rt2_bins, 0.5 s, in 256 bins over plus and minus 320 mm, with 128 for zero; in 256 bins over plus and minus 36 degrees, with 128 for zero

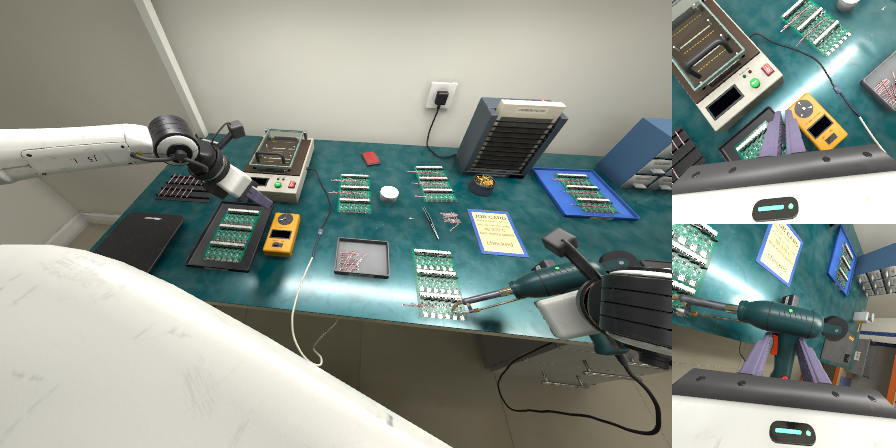R 472 -255 120, 56 -32 -76, 43 -68 60, 46. L 453 401 79, 45 -10 -89, -21 -98 1, 7. Base. Head 27 50. Camera 139 35 521, 57 29 -76, 45 -89 0

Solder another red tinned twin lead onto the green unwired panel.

0 128 128 128 128 128 128 169 122 179 128 126 115 186 239 128 128 128 128 128
